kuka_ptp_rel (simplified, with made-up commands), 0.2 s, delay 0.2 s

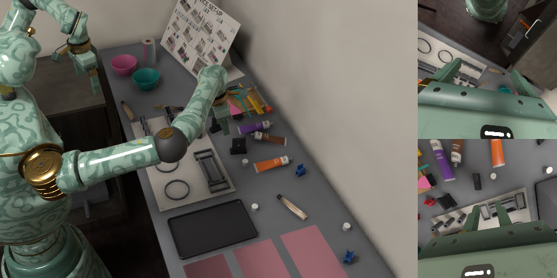R joints 112 31 -98 67 -124 106 -154, 648 -250 157, 17 -10 -98, -40 -92 2, 36. L joints 138 28 -90 117 164 -111 125, 342 76 288, 0 0 -100, 0 100 0, 110. Torso joints 271. Base. Camera -38 -1074 1160, 43 57 -70, 80 -60 0

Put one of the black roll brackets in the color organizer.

R: PTP_REL {A1 -2.99, A2 -5.25, A3 0.43, A4 -11.11, A5 0.34, A6 -3.82, A7 -1.74}
L: PTP_REL {A1 0.04, A2 -0.04, A3 0.02, A4 0.03, A5 0.02, A6 0.02, A7 0.05}
